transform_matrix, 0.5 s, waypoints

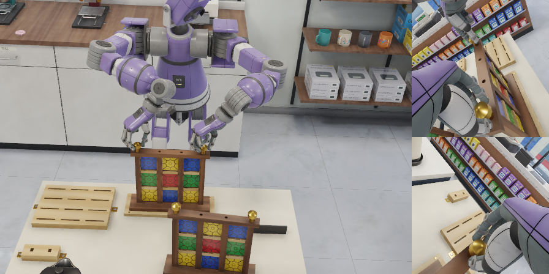R 560 -119 294, 0 0 -100, 44 -90 0, 22, tips 15 27 125, 24 65 125, 5 64 125, -10 42 56. L 558 113 294, 1 0 -100, -20 98 0, 22, tips 15 -28 124, 25 -65 126, 6 -65 126, -10 -42 56. Base. Camera 2001 85 1367, -81 2 -58, -1 100 5
right matrix: 0.900 0.435 0.002 0.560 0.435 -0.900 0.001 -0.119 0.002 0.000 -1.000 0.294; gripper: 0.022; thumb: 0.015 0.027 0.125; index: 0.024 0.065 0.125; middle: 0.005 0.064 0.125; ring: -0.010 0.042 0.056
left matrix: -0.979 -0.203 0.007 0.558 -0.203 0.979 0.001 0.113 -0.007 -0.001 -1.000 0.294; gripper: 0.022; thumb: 0.015 -0.028 0.124; index: 0.025 -0.065 0.126; middle: 0.006 -0.065 0.126; ring: -0.010 -0.042 0.056
base: 0.000 0.000 0.000

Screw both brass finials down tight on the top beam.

right matrix: 0.472 0.882 0.000 0.559 0.882 -0.472 -0.001 -0.119 -0.001 0.001 -1.000 0.294; gripper: 0.031; thumb: 0.015 0.024 0.125; index: 0.024 0.068 0.125; middle: 0.005 0.069 0.125
left matrix: -0.670 -0.742 0.002 0.558 -0.742 0.670 0.004 0.114 -0.004 0.001 -1.000 0.294; gripper: 0.031; thumb: 0.015 -0.025 0.124; index: 0.025 -0.071 0.125; middle: 0.006 -0.069 0.125; ring: -0.010 -0.042 0.057
base: 0.001 0.000 0.000
